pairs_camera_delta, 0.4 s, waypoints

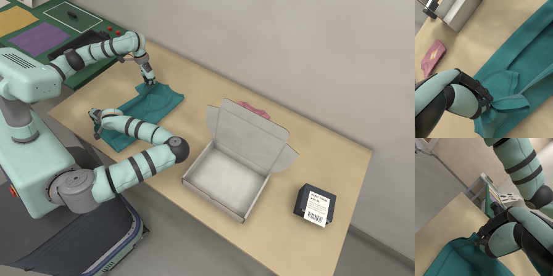R -482 -72 1067, -29 33 90, -69 -72 4, 0, tips 13 36 102, 18 46 105, 4 46 104. L -285 -261 1147, -29 35 89, -75 -66 1, 0, tips 10 -40 101, 18 -45 104, 2 -47 104. Base. Camera 1745, 5 -55 -84

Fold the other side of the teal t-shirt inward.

R: position x=+10 y=+13 z=+2 rotation rx=+4.2 ry=-4.3 rz=+3.1 thumb thumb_x=+3 thumb_y=+25 thumb_z=-14 index index_x=-2 index_y=-20 index_z=-11 middle middle_x=+0 middle_y=-8 middle_z=-4 | L: position x=+24 y=+26 z=+2 rotation rx=+3.7 ry=-2.8 rz=+4.6 thumb thumb_x=+6 thumb_y=-22 thumb_z=-13 index index_x=-2 index_y=+19 index_z=-10 middle middle_x=+1 middle_y=+9 middle_z=-4 | base forward=+0 left=+0 turn_left=+0.0
